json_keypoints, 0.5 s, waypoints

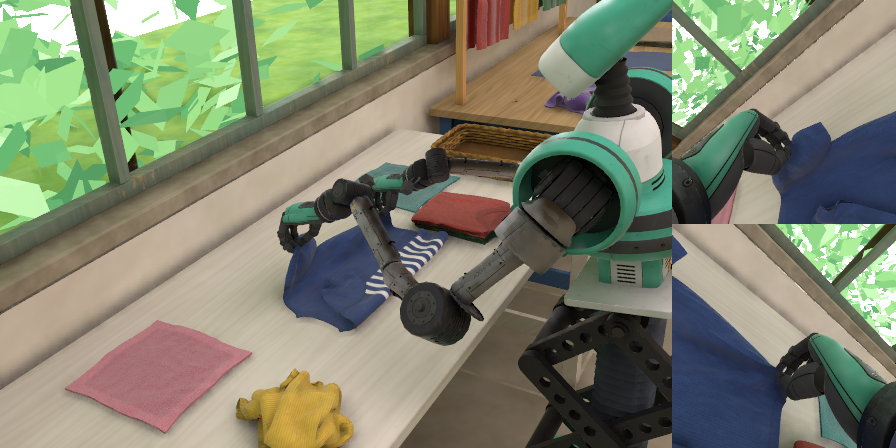R 614 -121 52, 30 -1 -96, 96 0 30, 0, tips 18 45 121, 20 59 126, 4 54 124, -12 51 122, -28 54 110. L 645 164 104, 28 -1 -96, -96 -1 -28, 0, tips 17 -47 121, 21 -59 126, 4 -54 123, -13 -52 122, -28 -53 109. Base. Camera -257 1318 880, 51 -73 -45, -84 -54 -7
{"right": {"points": [578.6, -119.5, 166.4, 604.6, -120.7, 48.8, 623.7, -120.7, 54.7], "thumb": [17.5, 44.6, 121.4], "index": [20.3, 59.1, 125.8], "middle": [4.0, 53.8, 123.9], "ring": [-12.5, 50.9, 121.9], "little": [-27.9, 53.5, 109.6]}, "left": {"points": [611.0, 164.8, 219.2, 635.5, 164.1, 101.3, 654.7, 164.2, 107.0], "thumb": [16.7, -47.3, 120.6], "index": [21.0, -59.3, 126.0], "middle": [4.1, -53.7, 123.4], "ring": [-12.7, -51.8, 121.8], "little": [-27.9, -53.2, 109.3]}, "base": [0.0, 0.0, 0.000]}

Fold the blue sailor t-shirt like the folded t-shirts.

{"right": {"points": [545.7, -120.1, 157.8, 589.9, -121.0, 45.8, 607.8, -121.0, 54.7], "thumb": [18.6, 65.0, 111.4], "index": [20.2, 40.0, 118.8], "middle": [4.2, 49.9, 121.6], "ring": [-12.5, 51.2, 121.9], "little": [-27.8, 53.0, 109.6]}, "left": {"points": [533.8, 164.7, 210.6, 573.7, 163.9, 97.0, 591.9, 164.1, 105.2], "thumb": [18.3, -65.0, 111.5], "index": [20.5, -41.9, 119.0], "middle": [4.3, -49.6, 121.3], "ring": [-12.7, -52.1, 121.8], "little": [-27.7, -54.0, 109.3]}, "base": [-0.1, 0.0, 0.000]}
